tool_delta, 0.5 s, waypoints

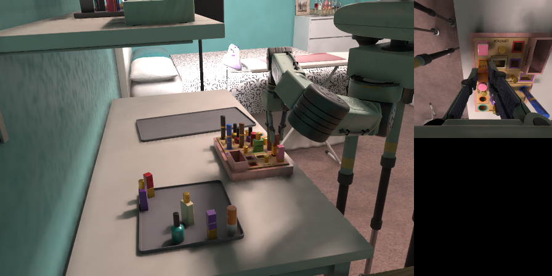R 206 434 1016, 0 100 1, -99 0 -17, 19. Base. Camera 1344, -2 39 92, 100 4 0

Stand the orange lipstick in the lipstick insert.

R500500512500500499491 B500500500
